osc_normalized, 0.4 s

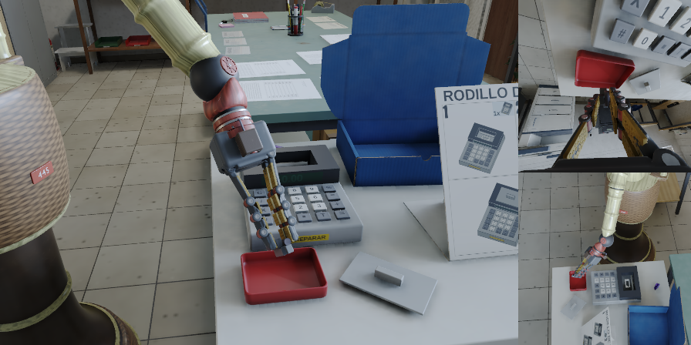R 750 -109 91, 50 -45 -74, 73 68 9, 20. Camera 880 -623 489, -26 84 -48, 96 28 -2

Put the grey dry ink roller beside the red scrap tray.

[0.049, -0.029, -0.140, 0.000, 0.000, 0.000, 1.00]
